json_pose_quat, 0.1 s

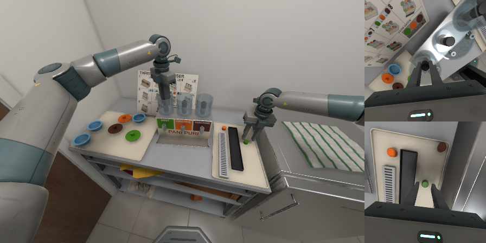R 599 -356 50, 0 0 -100, -16 -99 0, 41. L 685 111 222, 0 0 -100, -68 -73 0, 25. Base. Head 2 42. Camera 140 2 581, 74 3 -67, 4 -100 0
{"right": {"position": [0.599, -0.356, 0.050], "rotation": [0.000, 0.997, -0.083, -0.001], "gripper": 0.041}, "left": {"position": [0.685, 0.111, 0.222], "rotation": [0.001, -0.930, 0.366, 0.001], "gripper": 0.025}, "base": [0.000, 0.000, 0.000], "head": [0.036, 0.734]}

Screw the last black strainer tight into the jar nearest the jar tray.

{"right": {"position": [0.599, -0.355, 0.050], "rotation": [0.001, 0.997, -0.083, -0.001]}, "left": {"position": [0.685, 0.110, 0.222], "rotation": [0.002, -0.931, 0.365, -0.002], "gripper": 0.040}}
